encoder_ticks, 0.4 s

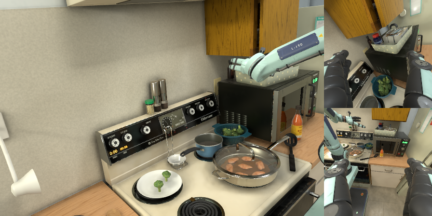R joints 2 4 1 99 17 104 -44, 459 -92 459, -7 94 -35, 100 7 -1, 152, tips 0 -92 177, 15 90 178, -15 90 178. L joints 99 -35 -14 131 61 84 -65, 175 639 450, 78 60 -20, 53 -79 -30, 152, tips 0 92 177, 15 -91 178, -15 -91 178. Torso joints 531. Camera -840 7 688, 57 76 -33, 77 -62 -10
2071,2093,2062,3177,2238,3234,1546,152,0,-92,177,15,90,178,-15,90,178,3175,1652,1893,3534,2745,3001,1309,152,0,92,177,15,-91,178,-15,-91,178,531

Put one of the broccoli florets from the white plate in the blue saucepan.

2071,2093,2062,3177,2238,3234,1546,152,0,-92,177,15,90,178,-15,90,178,3194,1648,1890,3554,2761,2982,1324,148,0,85,177,15,-83,178,-15,-83,178,531
